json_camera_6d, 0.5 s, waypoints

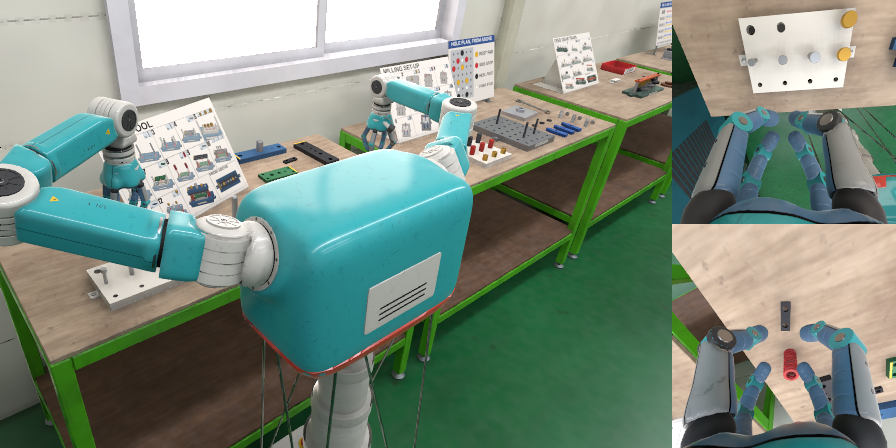R 134 -243 1688, -6 85 52, -89 -29 36, 46, tips 0 -30 123, 30 0 123, 0 30 123, -30 0 123. L -439 -22 1090, -8 84 53, 15 -52 84, 19, tips 0 16 123, 16 0 123, 0 -16 123, -16 0 123. Base. Camera 801, 7 -85 -53
{"right": {"position": [0.134, -0.243, 1.688], "rotation": [-0.460, 0.442, -0.770, -0.886, -0.288, 0.364], "gripper": 0.046, "thumb": [0.000, -0.030, 0.123], "index": [0.030, 0.000, 0.123], "middle": [0.000, 0.030, 0.123], "ring": [-0.030, 0.000, 0.123]}, "left": {"position": [-0.439, -0.022, 1.090], "rotation": [-0.986, -0.146, 0.085, 0.149, -0.517, 0.843], "gripper": 0.019, "thumb": [0.000, 0.016, 0.123], "index": [0.016, 0.000, 0.123], "middle": [0.000, -0.016, 0.123], "ring": [-0.016, 0.000, 0.123]}, "base": [0.000, 0.000, 0.000]}

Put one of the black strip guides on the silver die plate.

{"right": {"position": [0.124, -0.160, 1.745], "rotation": [-0.467, 0.436, -0.769, -0.882, -0.289, 0.372], "gripper": 0.047, "thumb": [0.000, -0.029, 0.123], "index": [0.030, 0.000, 0.123], "middle": [0.000, 0.030, 0.123], "ring": [-0.030, 0.000, 0.123]}, "left": {"position": [-0.439, -0.022, 1.090], "rotation": [-0.986, -0.146, 0.085, 0.149, -0.516, 0.843], "gripper": 0.018, "thumb": [0.000, 0.015, 0.123], "index": [0.016, 0.000, 0.123], "middle": [0.000, -0.016, 0.123], "ring": [-0.016, 0.000, 0.123]}, "base": [0.000, 0.000, 0.000]}
